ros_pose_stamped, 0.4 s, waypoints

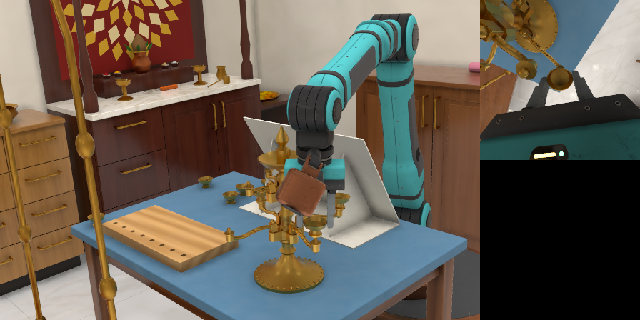R 572 491 182, 0 -5 -100, -90 43 -3, 47. Base. Camera 1002 1486 642, -27 -92 -29, -95 30 -7
pose: {position: {x: 0.5717, y: 0.4907, z: 0.1823}, orientation: {x: 0.534, y: -0.845, z: 0.022, w: 0.011}}
gripper: {position: 0.0466}
base: {forward: 0.0000, left: 0.0000, turn_left: 0.000}

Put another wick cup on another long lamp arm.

pose: {position: {x: 0.5720, y: 0.4910, z: 0.1723}, orientation: {x: 0.534, y: -0.845, z: 0.022, w: 0.011}}
gripper: {position: 0.0369}
base: {forward: -0.0001, left: 0.0000, turn_left: 0.000}
